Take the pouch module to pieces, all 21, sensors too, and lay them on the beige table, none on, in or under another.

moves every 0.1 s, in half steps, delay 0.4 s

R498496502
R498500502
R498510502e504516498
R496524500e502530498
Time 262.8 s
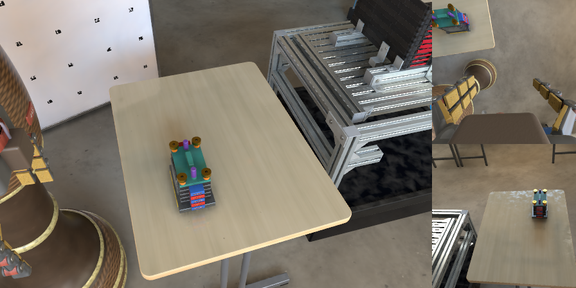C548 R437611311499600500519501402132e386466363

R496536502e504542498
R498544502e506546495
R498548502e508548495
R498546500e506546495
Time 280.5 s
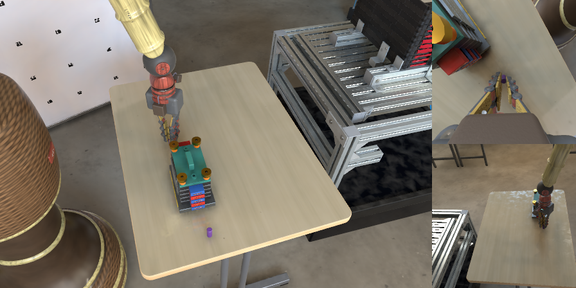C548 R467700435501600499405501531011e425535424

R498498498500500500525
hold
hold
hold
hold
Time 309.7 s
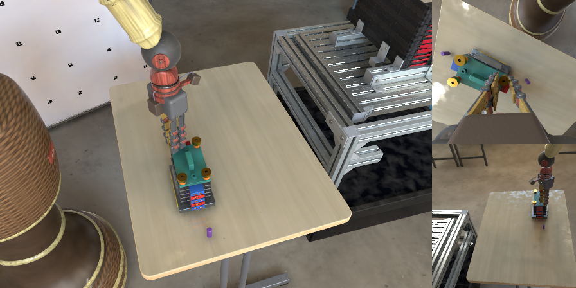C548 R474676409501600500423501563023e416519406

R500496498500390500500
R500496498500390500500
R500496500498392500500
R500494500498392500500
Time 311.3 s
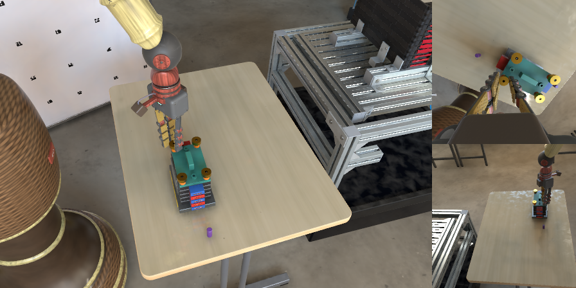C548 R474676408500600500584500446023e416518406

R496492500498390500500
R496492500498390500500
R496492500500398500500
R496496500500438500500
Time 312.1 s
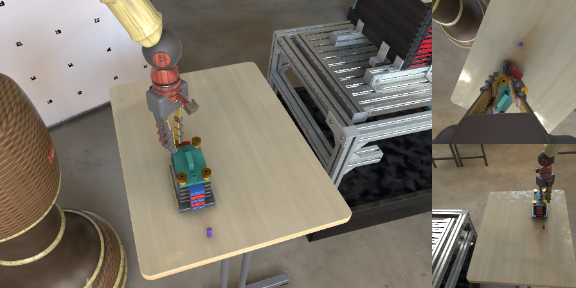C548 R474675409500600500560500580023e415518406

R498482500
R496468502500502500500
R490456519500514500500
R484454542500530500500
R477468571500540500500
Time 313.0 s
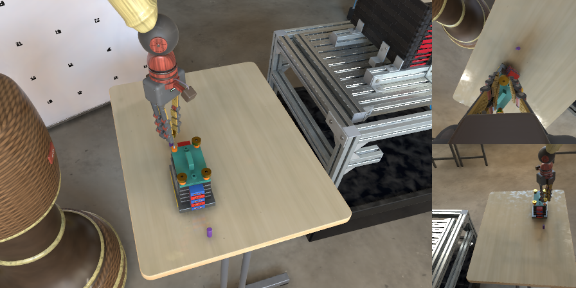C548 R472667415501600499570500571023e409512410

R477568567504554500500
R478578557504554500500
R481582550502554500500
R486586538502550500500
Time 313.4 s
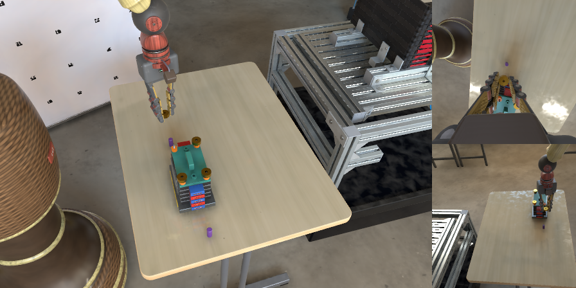C548 R465671435500600498591500541023e409516421

R490584523502546498500
R495572507502538498500
R496558498502530498500
R500538496502518500500
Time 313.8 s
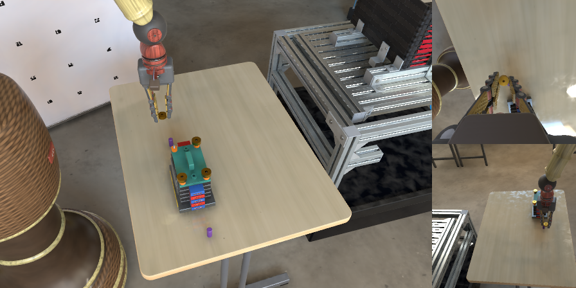C548 R461689448499600499600501502023e417528431

R498522498502506500500
R500508498
R498502498
hold
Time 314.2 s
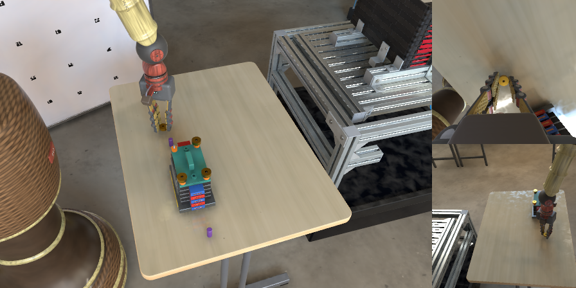C548 R460704450500600499597500476023e423538434

hold
R500498498
hold
hold
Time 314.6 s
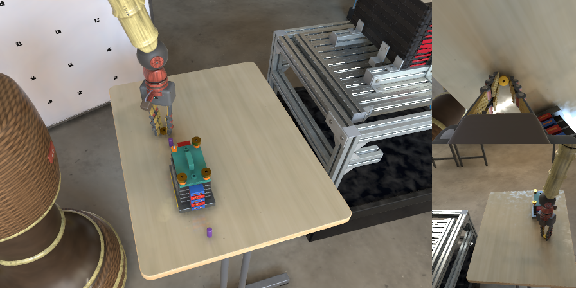C548 R461706450500600500597500475023e423539435

hold
R498496498
hold
hold
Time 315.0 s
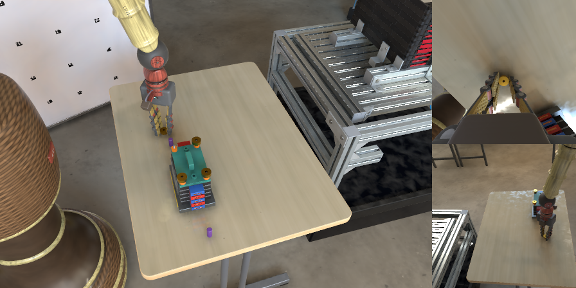C548 R461706450500600500597500475023e423539434

hold
R500496498500500500513
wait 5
R498492498
R498474498
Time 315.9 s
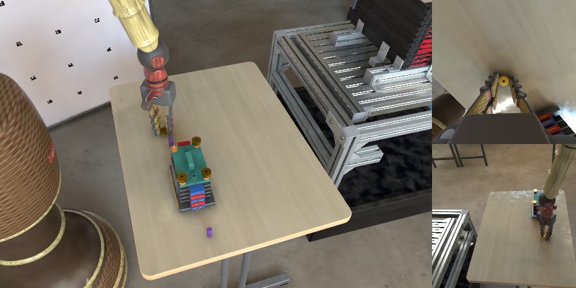C548 R461706450500600500597500475030e423539434

R498448496500504500500
R499420492500516500500
R502402482500532500500
R510400465500544500500
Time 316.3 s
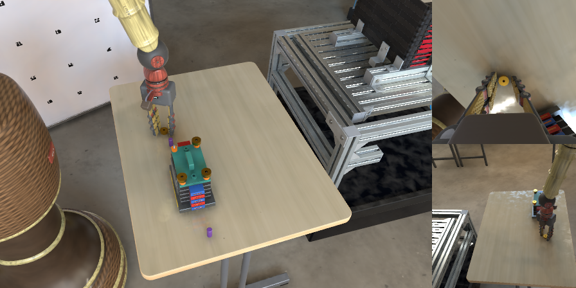C548 R461705450500600500597500475036e422537434

R516406446500552500500
R521414431500560502500
R526426421500564502500
R528452408500564502500
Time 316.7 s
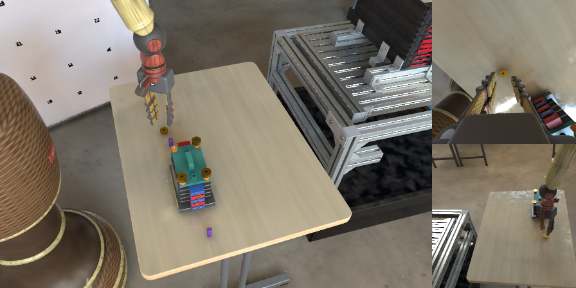C548 R461687447501600500592499460036e414523428

R531476400500564500500
R532494402498562500500
R527500415498556500500
R521502433498550500500
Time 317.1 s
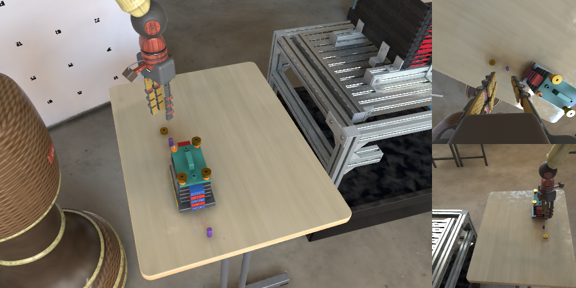C548 R466671433501600501565500424036e409514416

R513502450498542500500
R505500473498524500500
hold
hold
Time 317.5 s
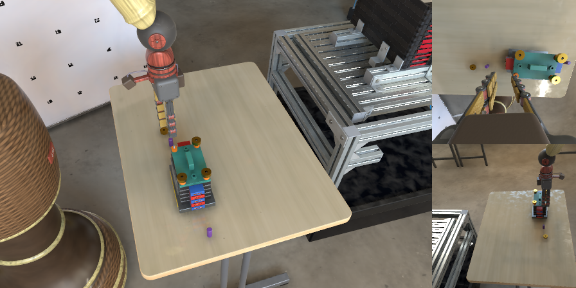C548 R472670414500600501527501404036e412515407

R500500500500500498493
R500518498
R498536498
R496540498
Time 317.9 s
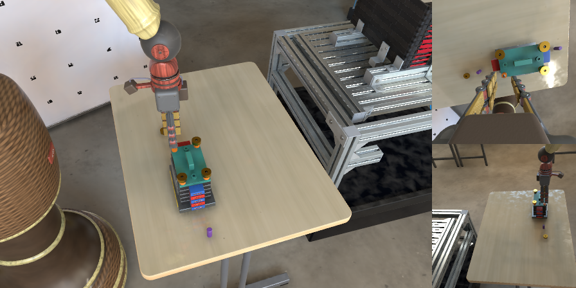C548 R474670409500600500512500401036e412515406

R498530498
R498514498
hold
hold
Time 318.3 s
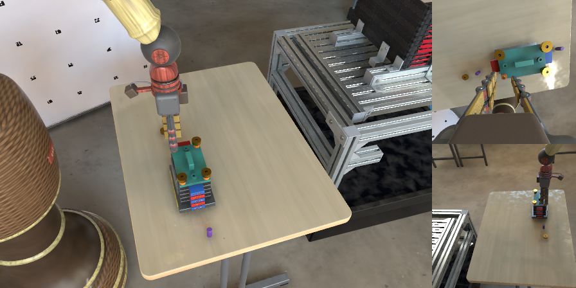C548 R474676409500600500512500401033e416519406

hold
hold
R498498500500500500481
hold
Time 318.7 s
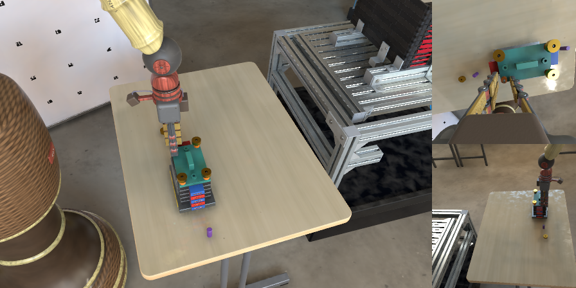C548 R474679409500600500512500401029e417520406

hold
hold
hold
hold
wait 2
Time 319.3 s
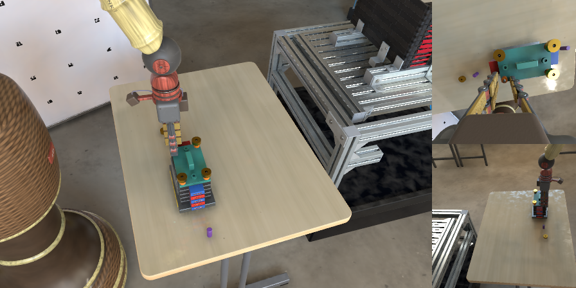C548 R474679409500600500512500401029e417520406

R498496500500500500495
hold
R498480500500500500495
R498452500
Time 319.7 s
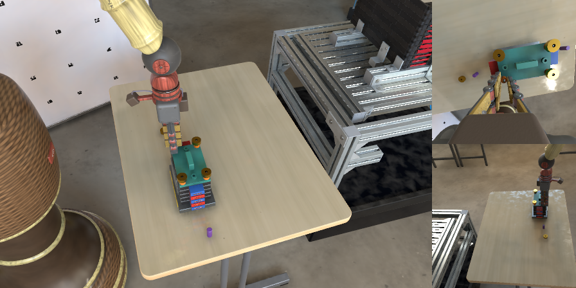C548 R474679409500600500512500401014e417520406

R493436489500508500500
R480440468500524500500
R466458445500540502500
R453480423500548502500
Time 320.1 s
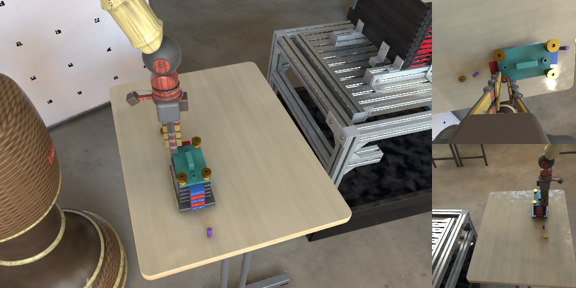C548 R474677409500600500512500401013e415518406

R448498413500554502500
R448508411500558500500
R456528424498560500500
R466558445498562500500
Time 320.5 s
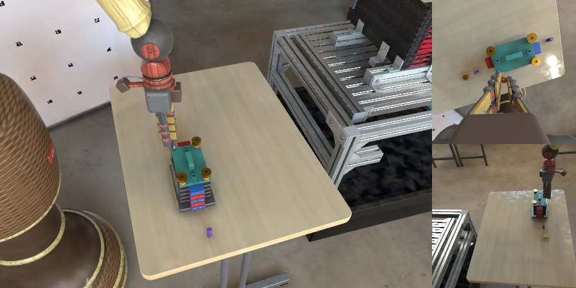C548 R469666401501600500491500400013e406510400

R480582468498562500500
R495594487498560500500
R498598496498556500500
R498594500500554498500
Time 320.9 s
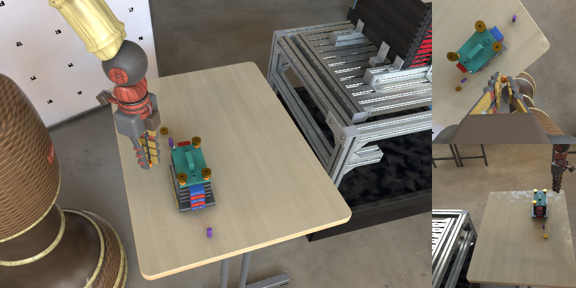C548 R458670383500600501450501414013e406513391

R496580502500546496500
R498564502500538498500
R498546502500526498500
R500530502
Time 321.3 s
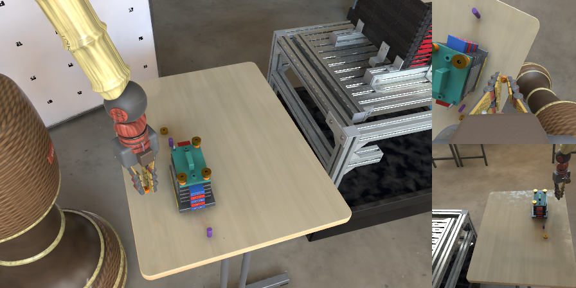C548 R457689380499600500420499439013e416523389

R498516502
hold
R498500500
R498500500500500500500
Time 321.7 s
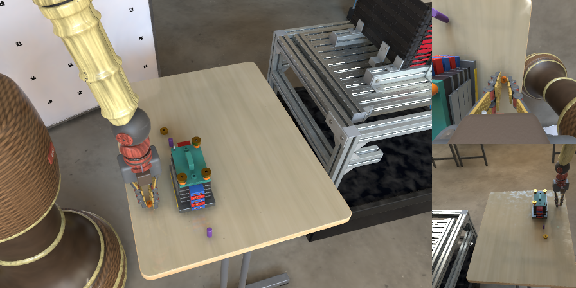C548 R457704380500600500406500465013e425536387

hold
hold
R498498500
hold
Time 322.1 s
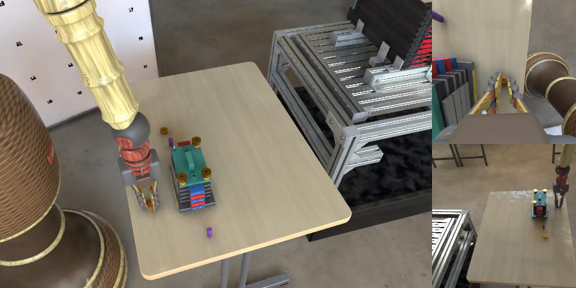C548 R457706380500600500406500465013e425536387

hold
hold
R498496500
hold
hold
hold
R498498500500500500522
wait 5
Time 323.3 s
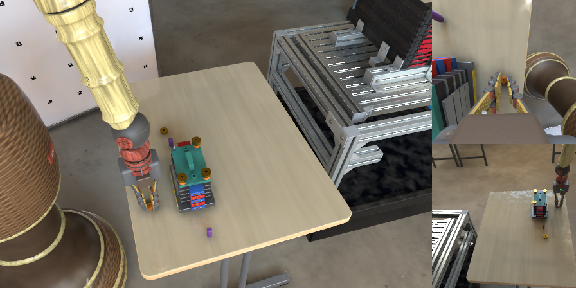C548 R457706380500600500406500466013e425536387

hold
hold
R500492500
R500474502
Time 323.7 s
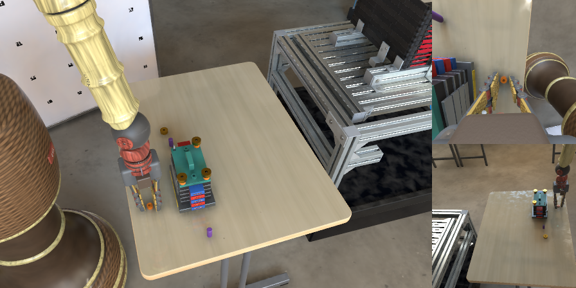C548 R457706380500600500406500466035e425536387

R498450502500504500500
R496426500500514500500
R496408500500526500500
R498398500500540500500
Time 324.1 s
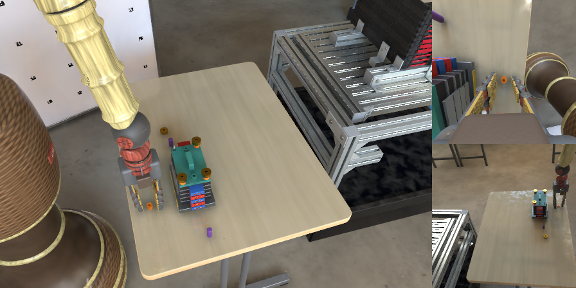C548 R457704380500600500406500466036e424535387

R502398502500548500500
R517406504502554502500
R537422506502558502500
R565452509500562502500
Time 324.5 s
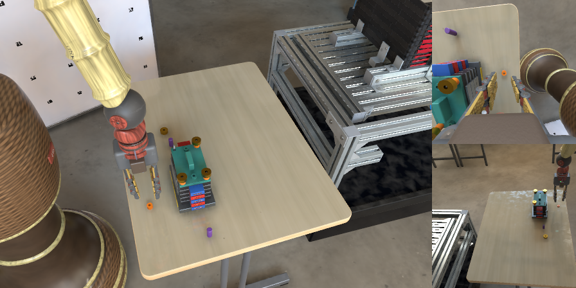C548 R457686380501600499401501484036e413521389

R588478513500564502500
R600494513502562502500
R598500514502560500500
R586500511500556498500
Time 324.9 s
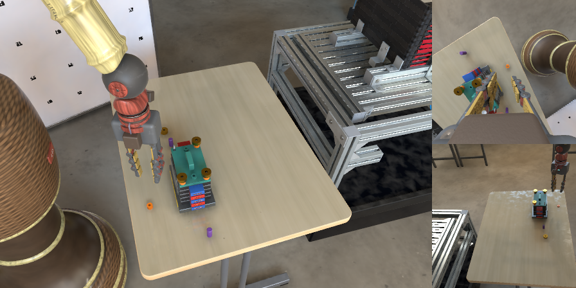C548 R465669381501600499403501526036e408513392

R574498510500552498500
R557498510500546496500
R541500508500538498500
R521498504500522498500
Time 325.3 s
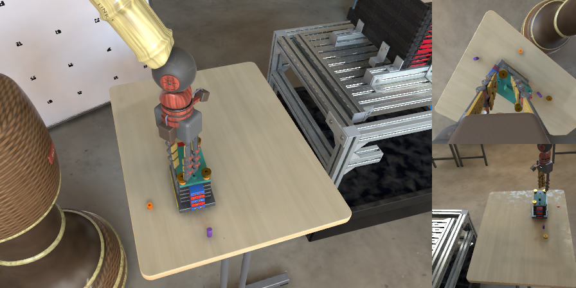C548 R486670384499600500425499566036e419520393

hold
hold
hold
R498512500
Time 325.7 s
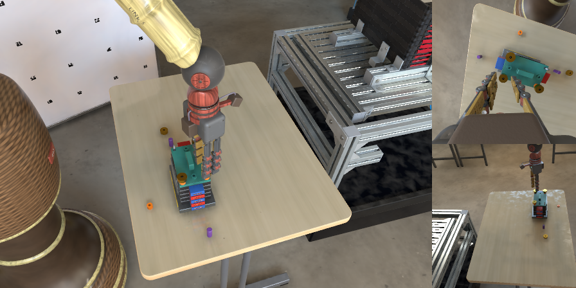C548 R496670385499600500445500583036e424524394

R498526500
R498530498
R500520498
R496510500
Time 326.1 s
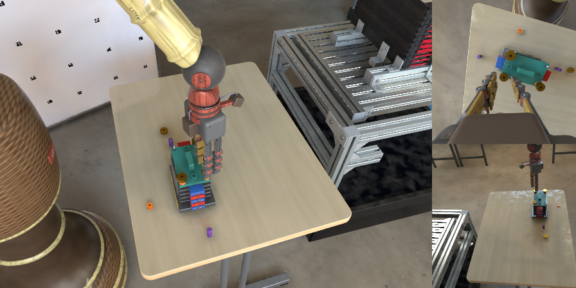C548 R496671385500600500445500584036e424524394

hold
hold
hold
R500496500500500500484
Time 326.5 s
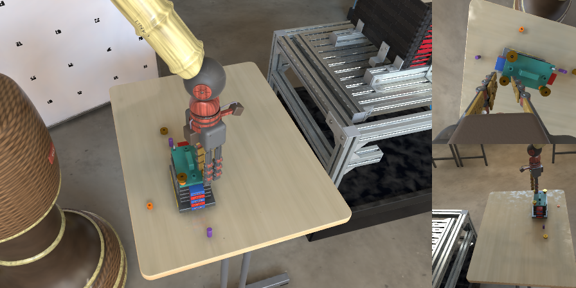C548 R496677385500600500445500584036e427528393

hold
hold
hold
hold
hold
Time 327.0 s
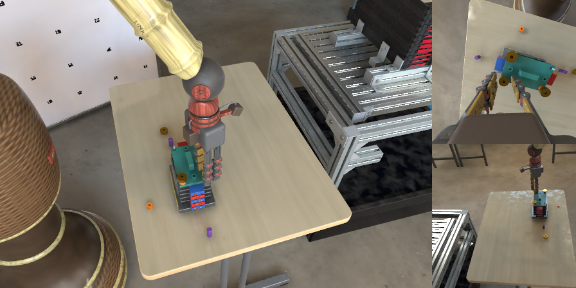C548 R496677385500600500445500584036e427528393

R498496500500500498493
hold
R498496500500494500500
R498496500500456500500
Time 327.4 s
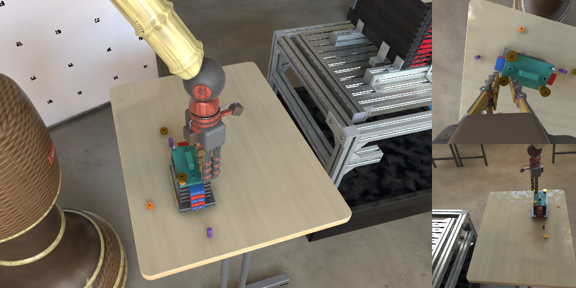C548 R496677385500600500445500584024e427528393

R498496500500414500500
R498496500500394500500
R498496500498390500500
R498496500498390500500
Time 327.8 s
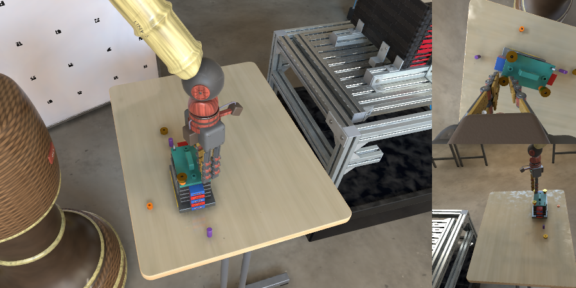C548 R496677385500600500441500580023e426527393

R498496500498392500500
R498494500500392500500
R498494500500390500500
R498494500498390500500
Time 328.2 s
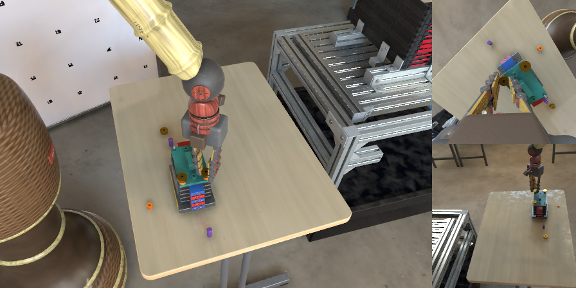C548 R496677385500600500401500515023e427527393

R496494500498392500500
R496494500498392500500
R496494500498392500500
R496494500498390500500
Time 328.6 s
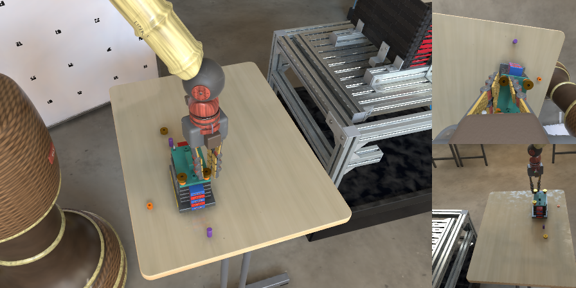C548 R496677385500600500422500438023e426527393

R496494500498390502500
R496494500498392502500
R496494498498392500500
R496494498498390500500
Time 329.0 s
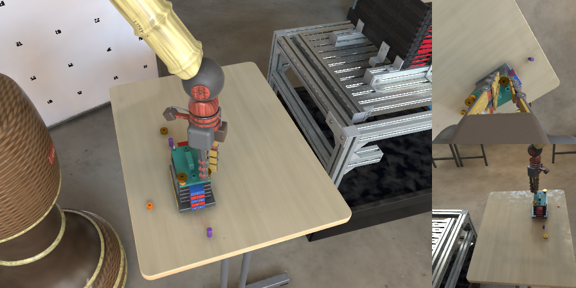C548 R496677385501600500491500400023e426527393

R496494498498390500500
R496494498498390500500
R496492498498392500500
R496492498496392500500
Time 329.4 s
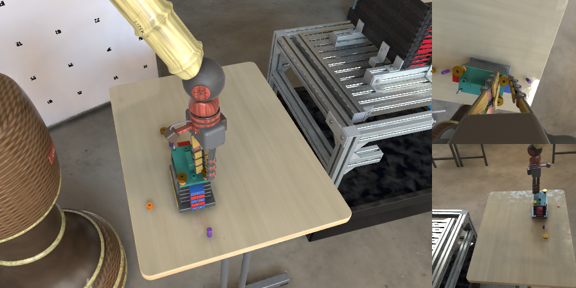C548 R496676385501600501567500426023e426527393

R496492498496390498500
R498492498498390500500
R498492498500398500500
R498492498500436500500
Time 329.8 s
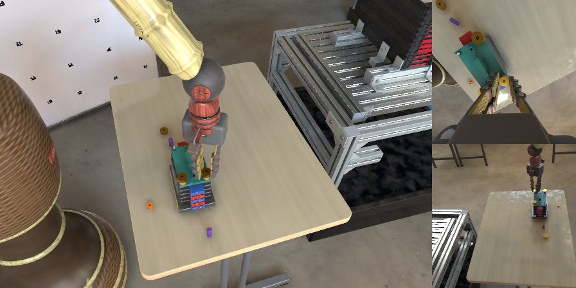C548 R496676386500600501600500498023e426527393

hold
hold
hold
R498496500500500500500
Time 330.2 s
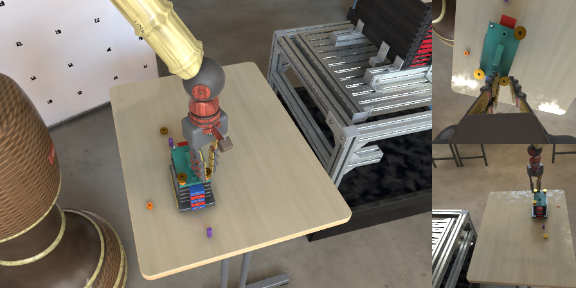C548 R496676386500600501574500568023e426527393

hold
hold
hold
R498496500500500500510
hold
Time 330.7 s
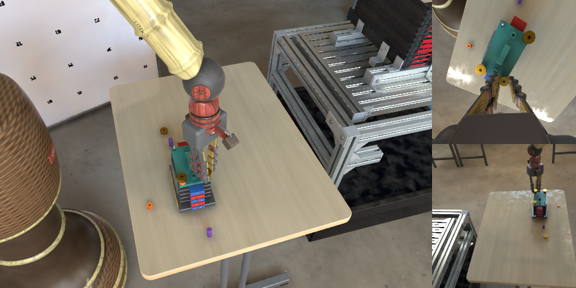C548 R496676386500600501571500571023e427527393

hold
hold
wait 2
R498496500498516500500
R498494498498556500500
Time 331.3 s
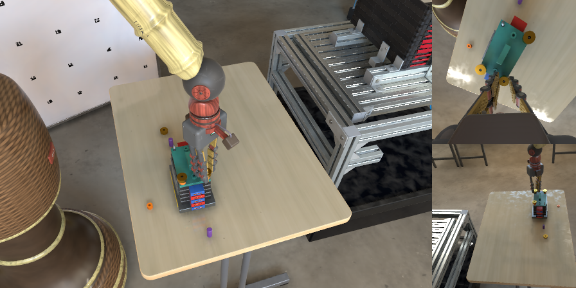C548 R496676386500600501571500571028e427527393

R498494498500590498500
R498496500500606498500
R498496500502608500500
R498498500502608500500
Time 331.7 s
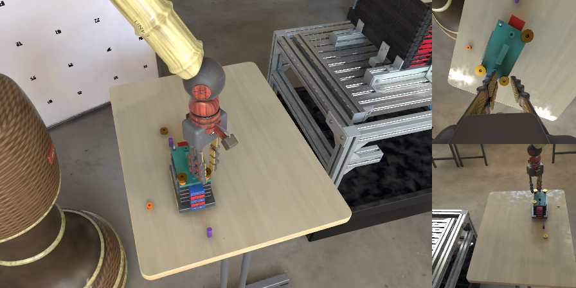C548 R496676385500600500582500557033e427527393

R498498500500610500500
R498498500500610500500
R498496502500608500500
R498496500502608500500
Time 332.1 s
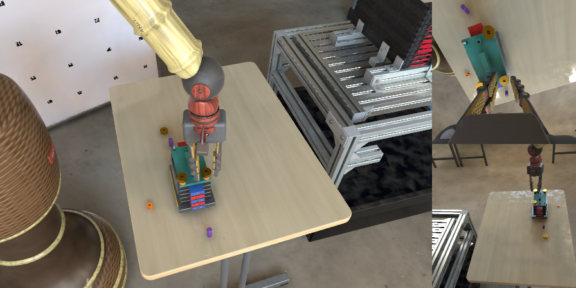C548 R496676385500600500598500480033e426527393

R498496500502610500500
R498496500500610500500
R498496500500608500500
R498498500500608500500
